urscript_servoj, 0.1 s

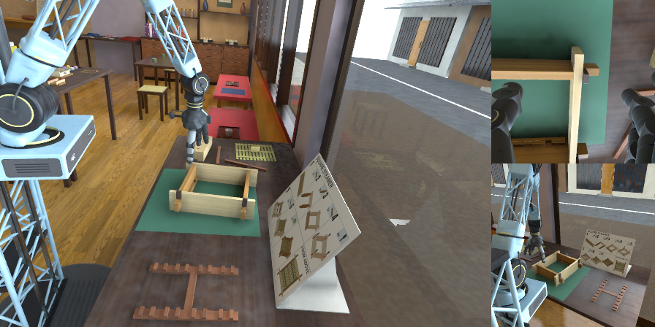R joints 1 27 22 125 -13 28 -42, 553 184 158, 1 8 -100, 29 95 8, 124, tips 0 -75 181, 30 98 175, 0 72 183, -30 94 178. Torso joints 544. Camera 479 -937 663, 23 86 -45, 97 -21 9
servoj([0.0143, 0.4742, 0.3920, 2.1892, -0.2298, 0.4830, -0.7346])
rq_move(47)
set_thumb([0.000, -0.075, 0.181])
set_index([0.030, 0.098, 0.175])
set_middle([0.000, 0.072, 0.183])
set_ring([-0.030, 0.094, 0.178])
set_torso([0.544])

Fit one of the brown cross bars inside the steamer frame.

rq_move(0)
set_thumb([0.000, -0.092, 0.176])
set_index([0.030, 0.091, 0.178])
set_middle([0.000, 0.091, 0.178])
set_ring([-0.030, 0.091, 0.178])
